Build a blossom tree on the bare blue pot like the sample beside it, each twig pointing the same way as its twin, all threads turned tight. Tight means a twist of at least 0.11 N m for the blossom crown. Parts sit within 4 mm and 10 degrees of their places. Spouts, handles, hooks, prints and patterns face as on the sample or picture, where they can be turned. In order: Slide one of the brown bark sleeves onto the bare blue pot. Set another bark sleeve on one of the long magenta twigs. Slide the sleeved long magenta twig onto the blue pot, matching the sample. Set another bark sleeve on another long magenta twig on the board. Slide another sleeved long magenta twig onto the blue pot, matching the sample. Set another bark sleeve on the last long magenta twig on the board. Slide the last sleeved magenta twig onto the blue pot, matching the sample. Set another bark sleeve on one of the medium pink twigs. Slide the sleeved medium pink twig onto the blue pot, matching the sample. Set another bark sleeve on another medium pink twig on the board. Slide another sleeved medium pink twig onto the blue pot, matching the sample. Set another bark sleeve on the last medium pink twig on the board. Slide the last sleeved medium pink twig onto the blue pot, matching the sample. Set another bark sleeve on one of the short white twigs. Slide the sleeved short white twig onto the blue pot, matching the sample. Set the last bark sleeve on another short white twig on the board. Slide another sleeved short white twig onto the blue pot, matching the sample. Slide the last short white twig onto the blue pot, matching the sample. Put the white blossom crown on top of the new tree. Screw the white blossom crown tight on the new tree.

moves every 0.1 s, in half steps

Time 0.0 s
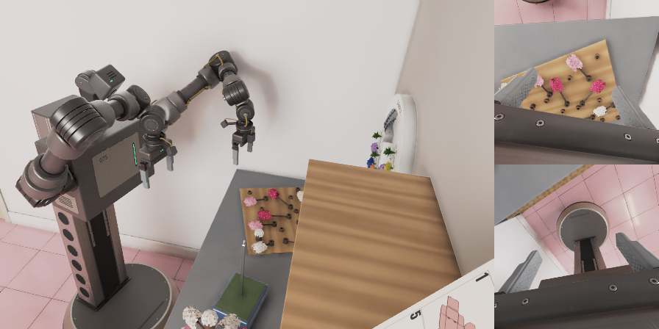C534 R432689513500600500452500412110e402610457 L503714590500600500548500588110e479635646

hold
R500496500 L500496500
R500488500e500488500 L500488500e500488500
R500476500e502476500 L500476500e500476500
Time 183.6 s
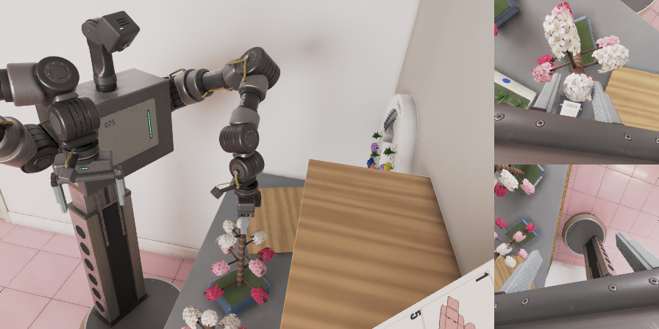C534 R418642418500600500404500472110e358568398 L504697466500600500484500599044e510594520

L500500500500384500500
L500500500500380500500
L500500500500378500500
L498500500500380500500e511518503
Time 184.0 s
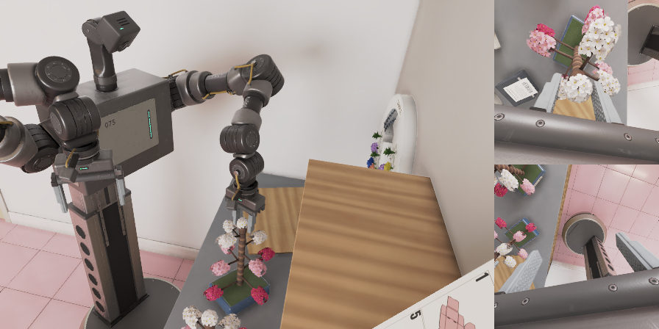C534 R419642418500600500404500472110e358568398 L504697466500600500415500553044e514599521

L500500500500380500500
L498500500500380500500
L500500500500380500500
L500500500500380500500
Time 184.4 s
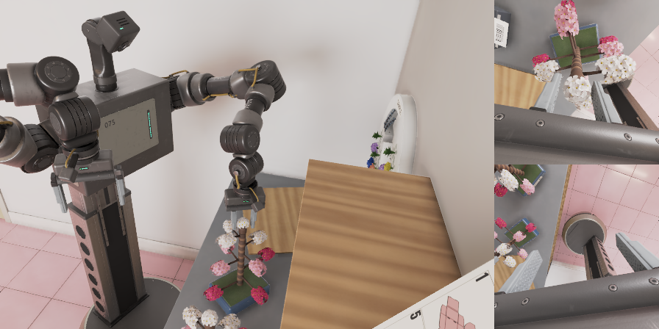C534 R418642418500600500404500472110e358568398 L504697466500600500404500471044e516604522

L500500502500380500500
L500500502500380500500e507514502
L500500500500378500500e498496499
L498500499500382500500
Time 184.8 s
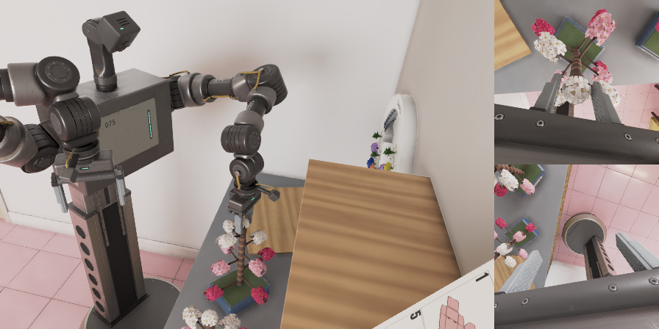C534 R419642418500600500404500472110e358568398 L504697466500600500458500409044e518607522

L498500500500380500500e498496499
L500500502500380500500
L500498500500378500500e500500498
L500500500500378502500e500500500
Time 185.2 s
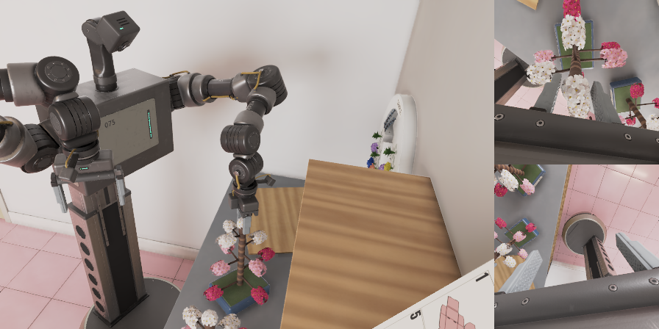C534 R419642418500600500404500472110e358568398 L504697466500600500541500409044e518607522

L500500500500378502500e500500500
L500500500500378500500e498496500
L500500500500380500500
L500500500500380500500e498496499
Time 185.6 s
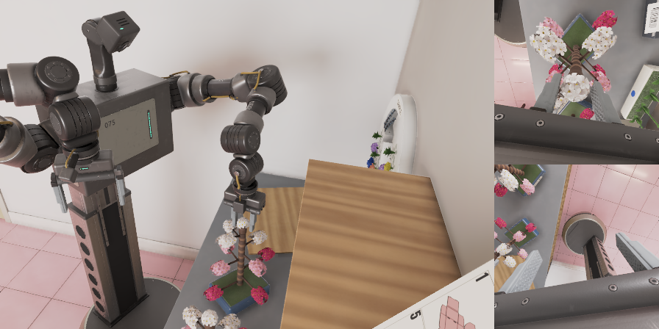C534 R418642418500600500404500472110e358568399 L504697466500600500596500471044e518607522

L500500502500380500500e500498500
L500498500500396500489
L500500500500440500500
L500500500
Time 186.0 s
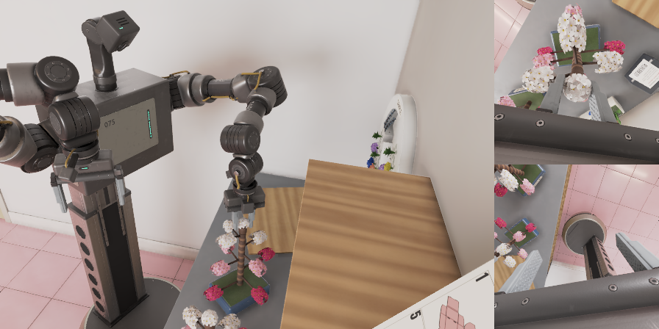C534 R418642418500600500404500472110e358568398 L503697466500600500596500528035e518608522

L504500501500498500497
hold
hold
L504500501500518500500
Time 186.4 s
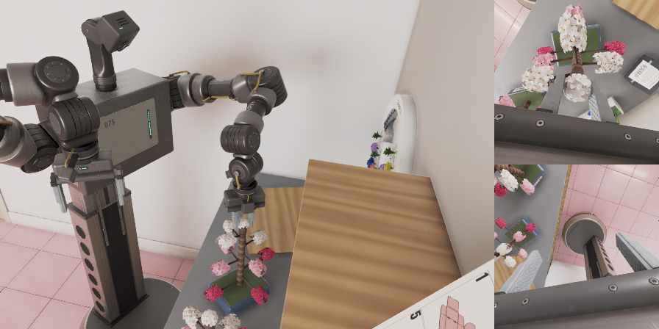C534 R418642418500600500404500472110e358568398 L503697466500600500596500528035e518608522

L504500501500562500500e493486498
L504500501500602500500
L504500501500620498500
L504500499500622498500e486474495
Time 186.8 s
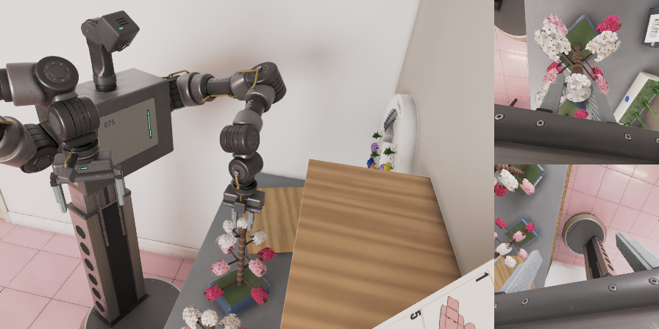C534 R418642418500600500404500472110e358568398 L503697466500600500592500461035e517605522

L504500499500624500500
L506500499500624500500e484472496
L504500499500622498500
L504500499500624498500
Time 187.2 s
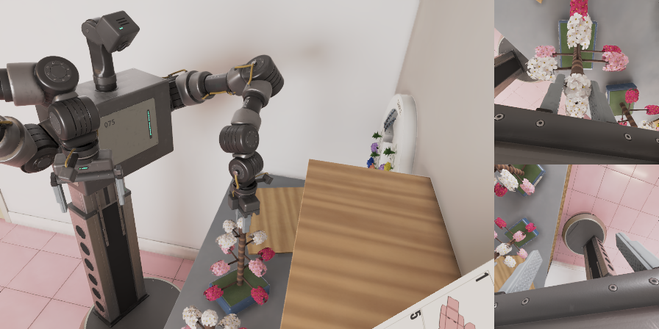C534 R418642418500600500404500472110e358568398 L503697466500600500531500405035e514600521

L506500499500624498500e482472494
L505500497498622500500
L503500497500624500500
L503500497498622499500e491488496
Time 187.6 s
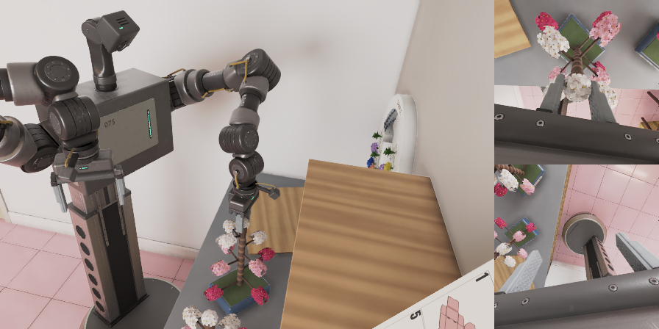C534 R418642418500600500404500472110e358568398 L503697466500600501449500414035e511595520

L503500497498624499500
L501500498498622500500e500500500
L501500498500624500500
L501500496500622500500e504506501
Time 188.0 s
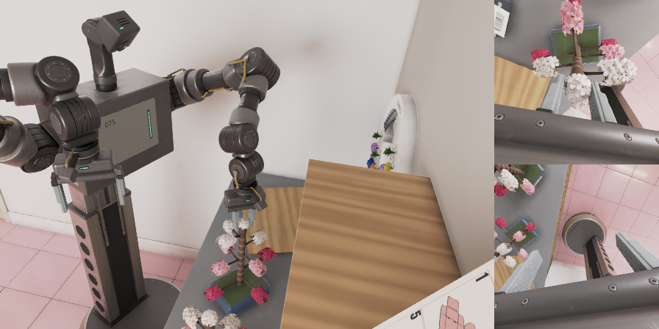C534 R418642418500600500404500472110e358568398 L504697466500600501402500481035e510594519

L501500496498624500500
L501500498498624500500e505504503
L501500498498624500500
L501500498500622500500e502504501
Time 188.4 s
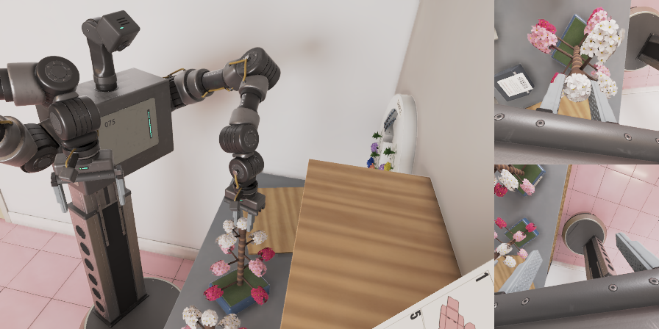C534 R418642418500600500404500472110e358568398 L504697466500600500422500563035e510594519

L500500498500620500500
L500500498500620500500e502504501
L500500498500622500500
L500500500500604500500
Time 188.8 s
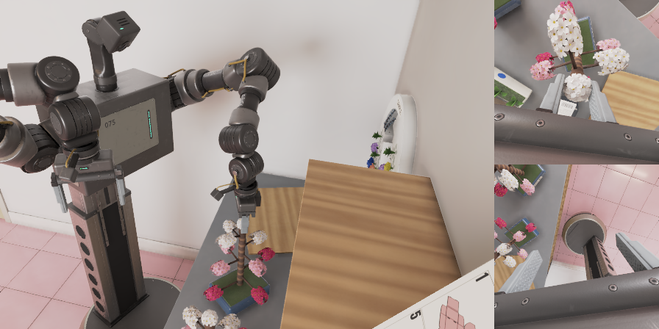C534 R419642418500600500404500472110e358568398 L504698466500600500496500600035e510594519

L500500500500558500500
L502500500500520500500
hold
hold
L502500500500498500510
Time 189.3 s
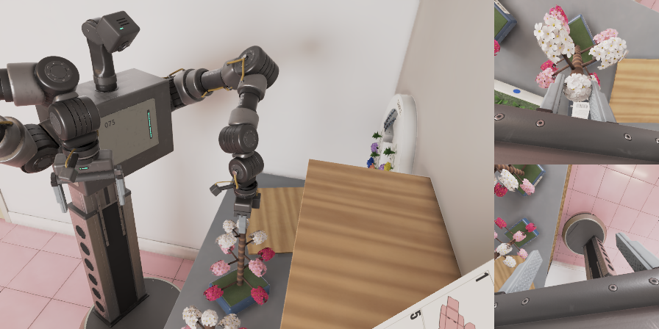C534 R418642418500600500404500472110e358568399 L504698466500600500512500599035e509593519

hold
hold
hold
L499500502500498500500
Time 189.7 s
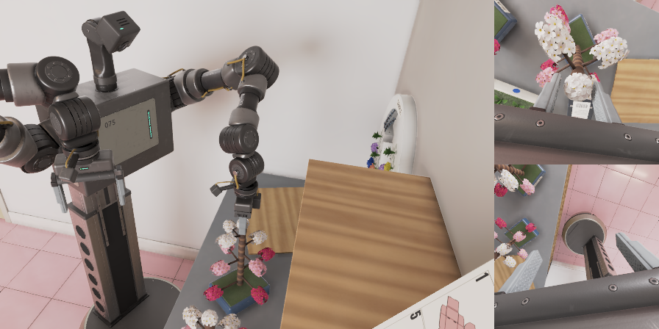C534 R419642418500600500404500472110e358568398 L504698466500600500511500599045e509593519

L499500502500462500500
L498500500500416500500
L498500500500388500500
L500500500500380500500
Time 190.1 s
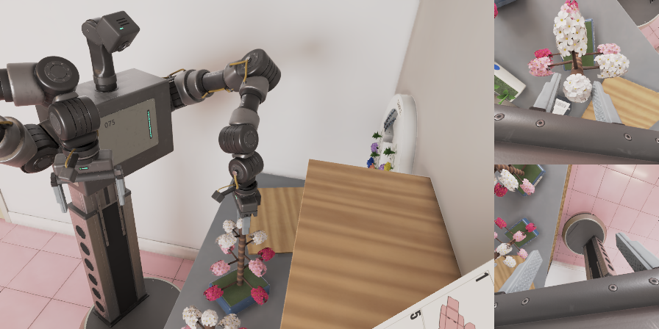C534 R418642418500600500404500472110e358568398 L503697466500600500464500593045e511596520

L500500500500380500500
L500500500500380500500e514520505
L500500502500380500500
L500500500500380500500
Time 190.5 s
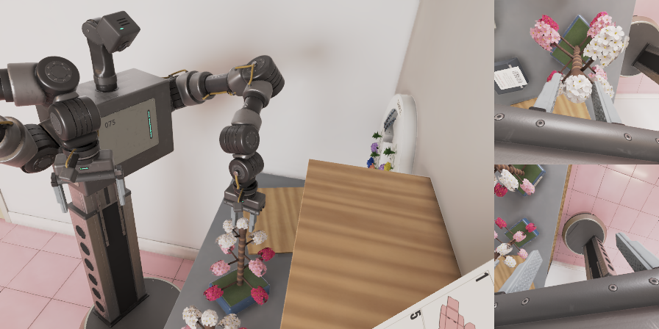C534 R418642418500600500404500472110e358568398 L504698466500600500406500534045e515601521

L500500500500382500500
L500500500500380500500
L500500500500378500500e509520502
L498500500500378500500
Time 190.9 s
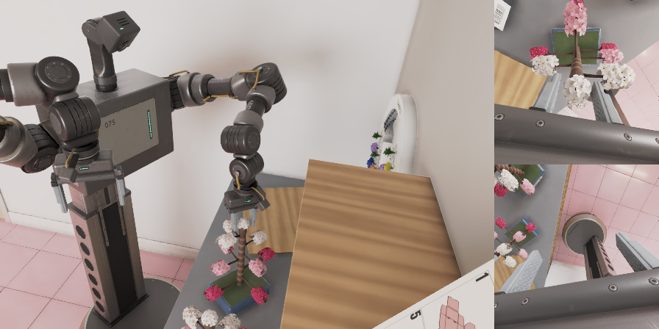C534 R419642418500600500404500472110e358568398 L504698466500600500412500452045e517606522

L498500500500378500500e502504500
L500500500500380500500
L500500500500380500500e500502498
L500500502500380500500e498496499
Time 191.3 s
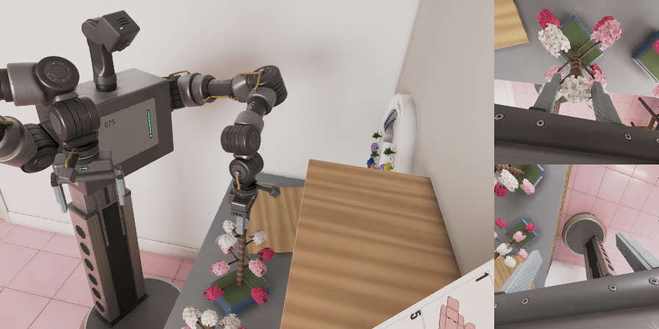C534 R418642418500600500404500472110e358568398 L504698466500600500479500402045e518608522

L500498500500380500500
L500500500500380500500e498496499
L500502500500380500500
L498500500500382500500e498494500
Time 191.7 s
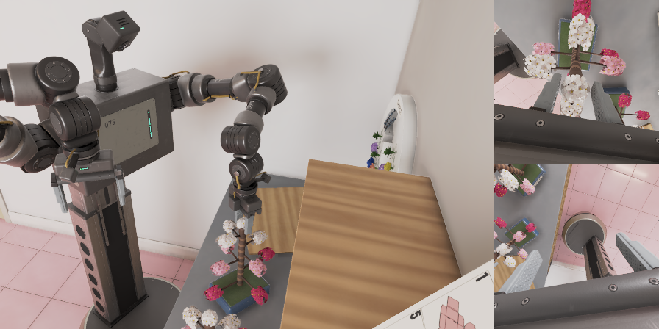C534 R418642418500600500404500472110e358568398 L504698466500600500559499420045e518607522

L499500502500380500500e498496499
L500498500500380500500
L500498500500380502500e500500500
L500500500500382502489
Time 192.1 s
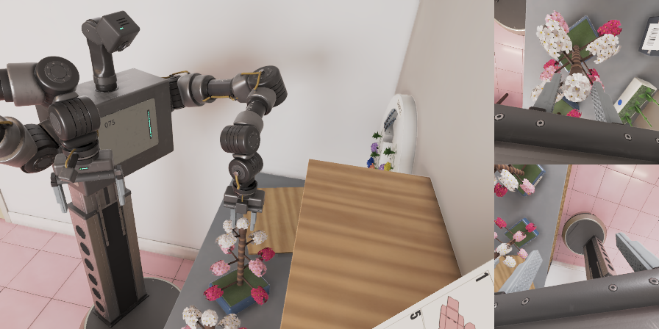C534 R418642418500600500404500472110e358568398 L504698466500600500600500492045e518607522

L500500500500418500500
L500500500500462500500
hold
L500500502500500500496
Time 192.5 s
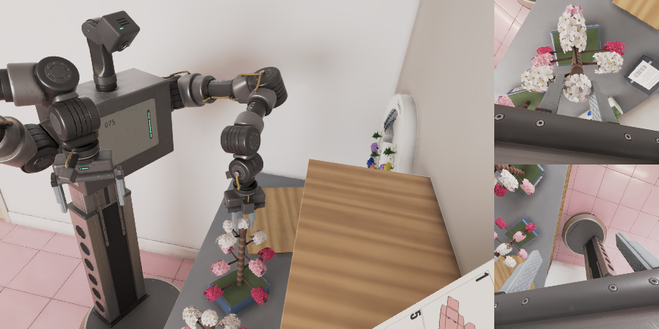C534 R418642418500600500404500472110e358568398 L503698466500600500596500529036e518609522

hold
L500500502500504500500
L500500502500538500500e493486498
L500500502500582500500
L500500502500610500500
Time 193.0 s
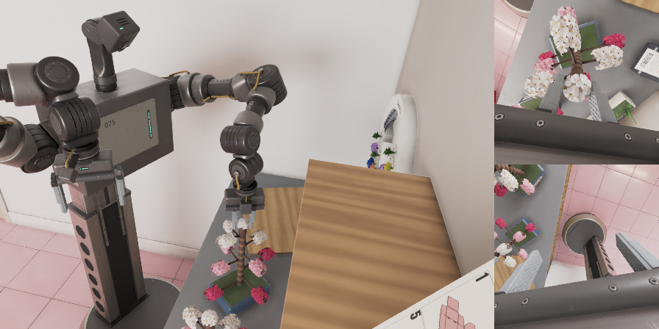C534 R418642418500600500404500472110e358568398 L503698466500600500600500502036e517606522

L502500501500618500500e489476497
L502500501500620500500
L502500501500616500500
L502500501500618500500e484474496
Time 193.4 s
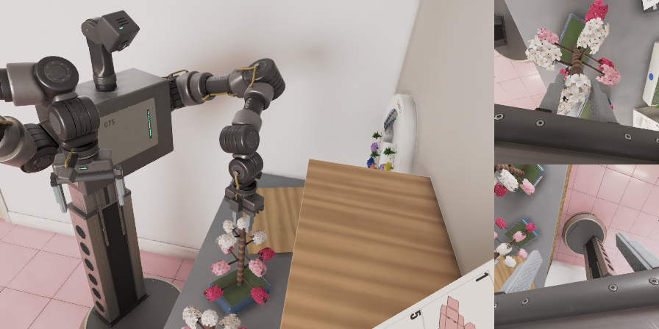C534 R418642418500600500404500472110e358568398 L503698466500600500569500428036e515602521

L504500501500618498500
L504500499500618498500
L504500499500618498500
L504500499500618500500e482474492
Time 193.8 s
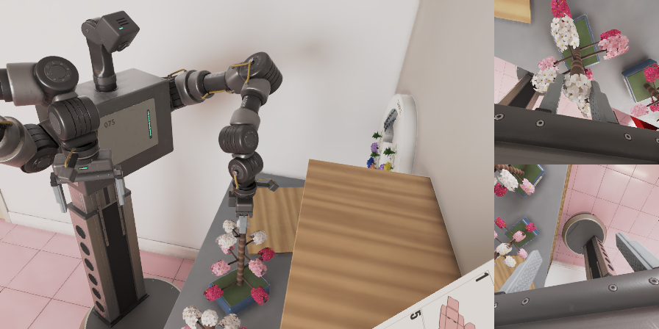C534 R418642418500600500404500472110e358568398 L503698466500600500492500400036e512597520

L504500499500618500500
L503500497500618498500e493490498
L503500497500616498500
L503500497500618500500e502504501
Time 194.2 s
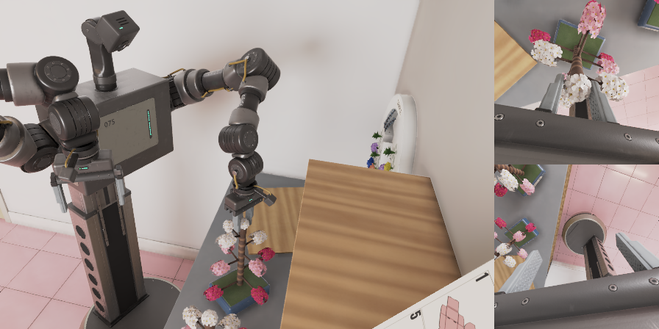C534 R418642418500600500404500472110e358568398 L503698466500600500421500438036e510594519

L501500498500618500500
L501500498498618500500e502502501
L501500498498618500500
L501500498500618500500e502502501
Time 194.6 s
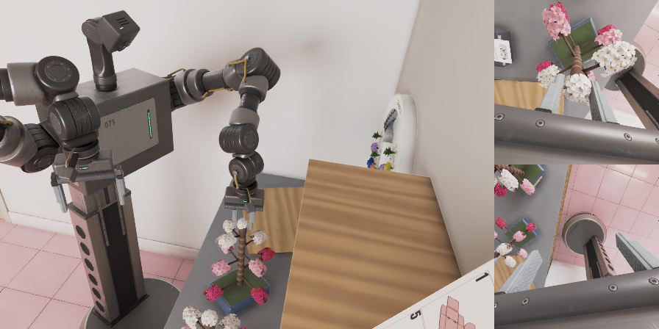C534 R418642418500600500404500472110e358568398 L504698467500600500401500517036e510594519

L501500498500618500500
L500500498500618500500e502504501
L500500498500616500500
L500500498500598500500e502504501
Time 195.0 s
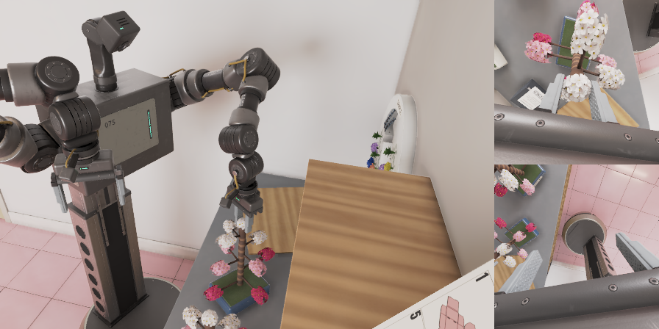C534 R419642418500600500404500472110e358568398 L504698466500600500446500584036e510594519

L500500498500572500500
L500500498500554500500e504504501
L500500498500550500500
L500500498500548500500
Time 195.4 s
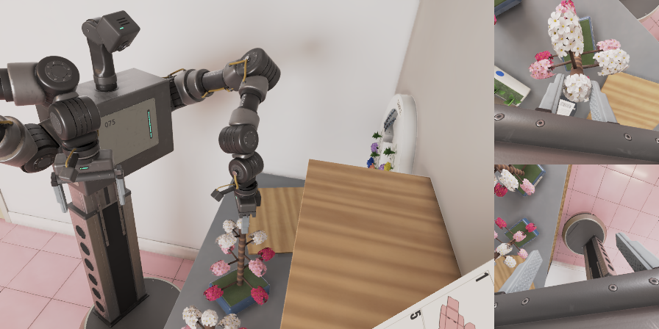C534 R419642418500600500404500472110e358568398 L504698466500600500487500599036e510594519

L500500498500548500500
L500500500500534500500
hold
hold
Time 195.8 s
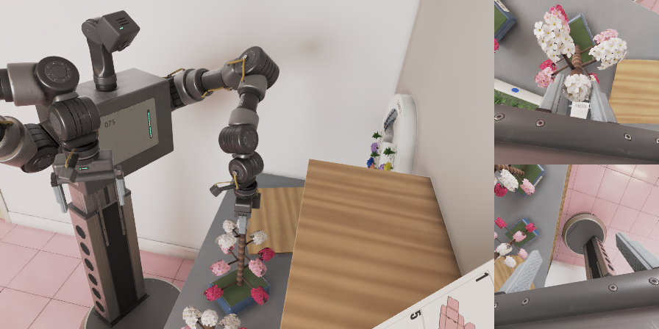C534 R418642418500600500404500472110e358568398 L504698466500600500510500599036e509593519

L500500500500502500514
hold
hold
hold
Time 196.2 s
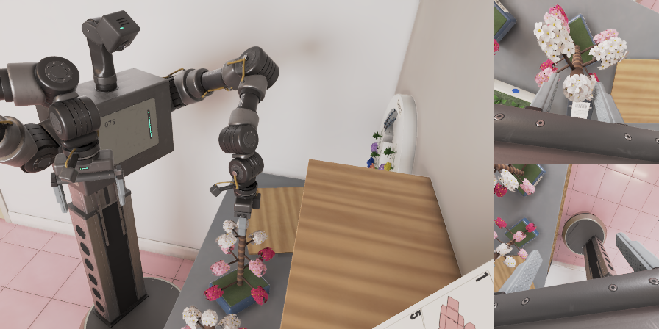C534 R418642418500600500404500472110e358568398 L504698466500600500511500599050e509593519

L500498500500500500509
L500490500
L500478500
L498458500
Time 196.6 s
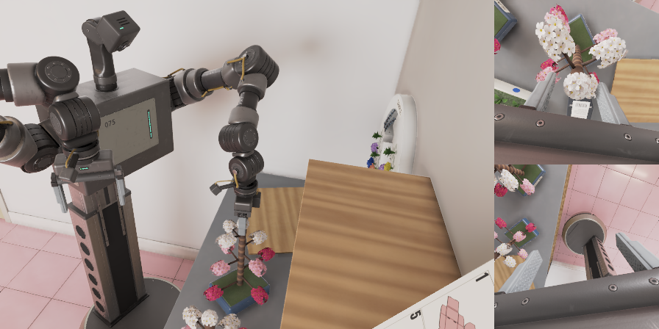C534 R419642418500600500404500472110e358568398 L504696466500600500511500599059e509592519

L499440502
L493438512
L484446529
L467462556
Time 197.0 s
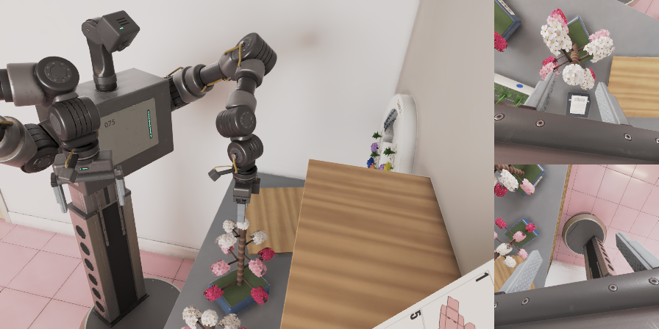C534 R418642417500600500404500472110e358568398 L502684468500600500511500599059e507584524

L454472580e505460561
L450482587e505464563
L454486580e505472554
L464490561e506482540
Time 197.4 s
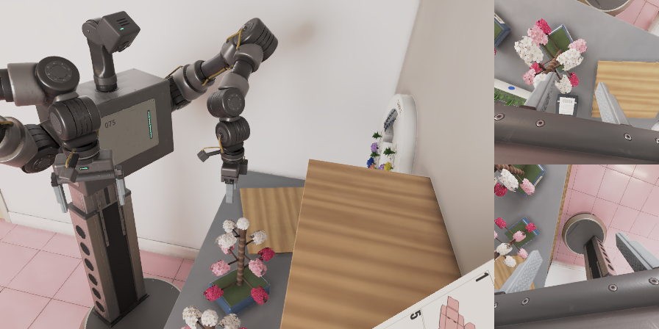C534 R418642418500600500404500472110e358568399 L493680484501600500511500599059e508577536

L477494539e502488526
L490498517
L497500505
hold
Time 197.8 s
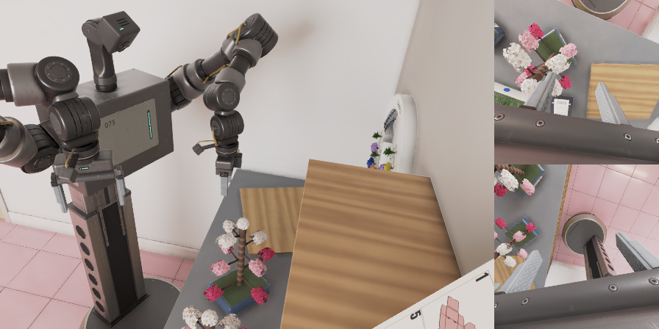C534 R418642418500600500404500472110e358569399 L490679489500600500511500599059e508575540

hold
hold
hold
hold
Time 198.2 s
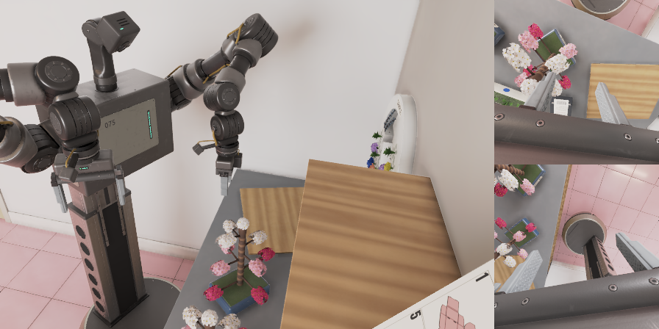C534 R418642418500600500404500472110e358568399 L490679490500600500511500599059e508575540

hold
hold
hold
hold
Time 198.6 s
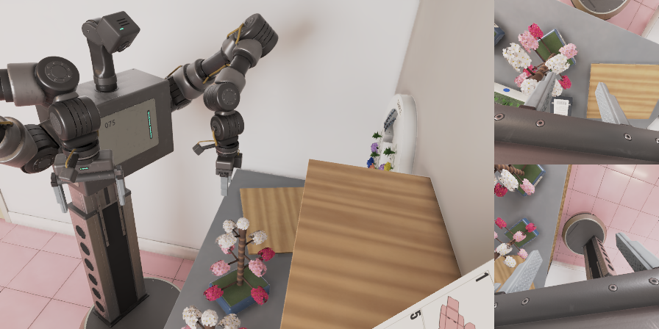C534 R418642418500600500404500472110e358568399 L490679490500600500511500599059e508576540

hold
hold
hold
hold
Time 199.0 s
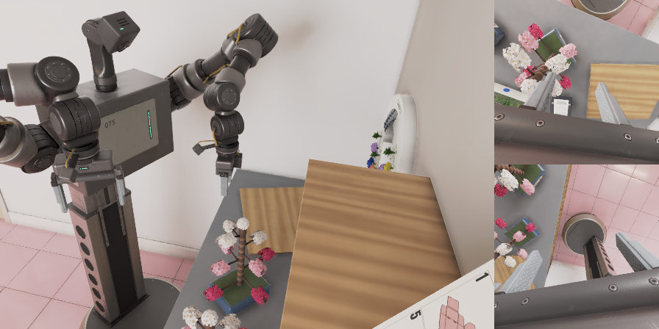C534 R418642418500600500404500472110e358568399 L490679490500600500511500599059e508576540

done
